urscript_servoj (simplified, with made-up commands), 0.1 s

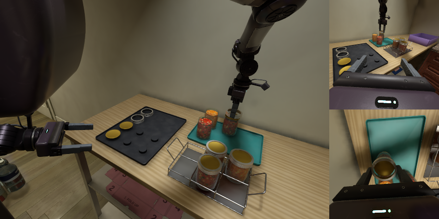R joints 69 78 -102 54 -60 15 -156, 359 -668 126, 0 0 -100, -73 68 0, 70. L joints 36 48 -109 109 16 18 30, 248 -62 155, 12 -98 -18, -99 -12 0, 100. Torso joints 934. Base. Camera -192 -202 476, 85 -21 -48, -22 -98 3
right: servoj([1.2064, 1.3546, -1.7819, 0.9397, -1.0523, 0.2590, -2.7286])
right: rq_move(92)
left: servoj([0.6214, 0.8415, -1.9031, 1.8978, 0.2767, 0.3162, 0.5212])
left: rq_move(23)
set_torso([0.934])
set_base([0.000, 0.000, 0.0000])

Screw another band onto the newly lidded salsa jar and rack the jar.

right: servoj([1.2021, 1.3513, -1.7825, 0.9370, -1.0478, 0.2610, -2.7268])
right: rq_move(111)
set_base([0.000, 0.000, 0.0001])
